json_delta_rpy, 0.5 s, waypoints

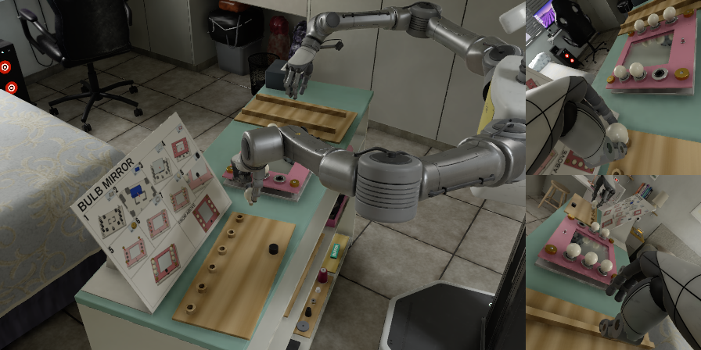R 696 -250 947, 6 16 -98, 30 94 17, 36, tips 14 25 134, 26 77 136, 6 76 135, -11 44 71. L 645 293 935, 0 0 -100, -69 72 0, 17, tips 15 -27 134, 16 -71 136, 7 -49 67, -11 -46 61. Base. Camera 243 1255 1740, 29 -76 -59, -93 -36 -1

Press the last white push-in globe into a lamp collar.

{"right": {"position": {"x": 0.0, "y": 0.3, "z": 0.1}, "grip": 0.36, "thumb": {"thumb_x": 0.0, "thumb_y": -0.7, "thumb_z": 0.3}, "middle": {"middle_x": 0.0, "middle_y": 1.4, "middle_z": 0.6}, "ring": {"ring_x": 0.1, "ring_y": -0.2, "ring_z": -0.2}}, "left": {"position": {"x": -13.9, "y": -122.0, "z": -3.8}, "rotation": {"roll": -0.3, "pitch": -0.2, "yaw": -0.4}, "grip": 0.01, "thumb": {"thumb_x": 2.9, "thumb_y": -26.6, "thumb_z": -8.8}, "index": {"index_x": 4.5, "index_y": 26.2, "index_z": -9.1}, "middle": {"middle_x": 0.0, "middle_y": 0.8, "middle_z": 0.6}, "ring": {"ring_x": 0.0, "ring_y": 0.4, "ring_z": -0.1}}, "base": {"forward": 0.0, "left": 0.1, "turn_left": 0.0}}
